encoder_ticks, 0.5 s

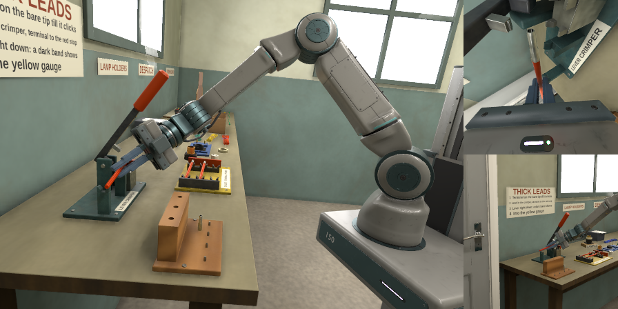R joints 48 37 28 102 83 32 -19, 691 -152 96, 79 39 -48, -55 8 -83, 7. Torso joints 386. Base. Camera 668 482 312, -33 -91 -26, -94 32 10
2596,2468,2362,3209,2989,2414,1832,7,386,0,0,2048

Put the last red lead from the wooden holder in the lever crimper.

2587,2485,2342,3184,2976,2406,1921,0,386,0,0,2048
